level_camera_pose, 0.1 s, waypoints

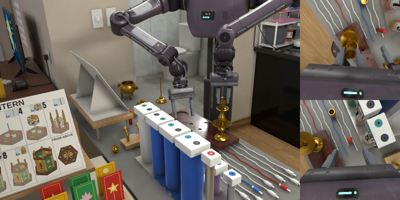R 120 579 1168, 7 91 -41, -98 0 -17, 68. L 287 513 1154, 0 100 0, -100 0 8, 28. Base. Camera 733, -2 39 92, 100 5 0
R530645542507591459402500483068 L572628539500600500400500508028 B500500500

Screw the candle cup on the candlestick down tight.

R530645542507591459402500482068 L572629539500600500443500582000
